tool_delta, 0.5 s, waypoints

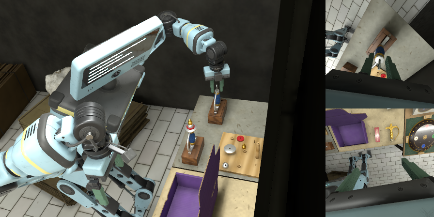R -226 698 541, 0 100 0, -23 0 -97, 110. L 120 1021 1276, -3 100 -1, 100 3 9, 31. Base. Camera 1187, -9 65 75, 99 13 0

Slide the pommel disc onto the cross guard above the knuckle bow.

R500500500 L432500494499501538533 B500500500
